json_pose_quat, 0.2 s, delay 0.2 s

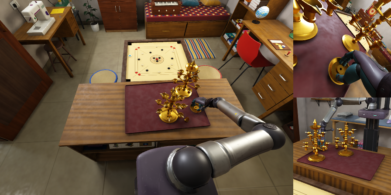R 521 -311 806, 0 0 -100, 93 37 0, 35, tips 15 22 125, 24 72 125, 6 72 126, -10 40 66, -21 39 60. Base. Head -6 54. Camera 14 144 1717, 58 -6 -81, -10 -100 0
{"arm": {"position": [0.521, -0.311, 0.806], "rotation": [0.002, -0.560, -0.829, 0.001], "gripper": 0.035, "thumb": [0.015, 0.022, 0.125], "index": [0.024, 0.072, 0.125], "middle": [0.006, 0.072, 0.126], "ring": [-0.010, 0.040, 0.066], "little": [-0.021, 0.039, 0.060]}, "base": [0.000, 0.000, 0.000], "head": [-0.099, 0.951]}

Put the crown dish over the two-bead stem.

{"arm": {"position": [0.521, -0.311, 0.805], "gripper": 0.018, "thumb": [0.015, 0.029, 0.125], "index": [0.024, 0.063, 0.125], "middle": [0.006, 0.062, 0.126], "little": [-0.021, 0.039, 0.059]}, "head": [-0.099, 0.950]}
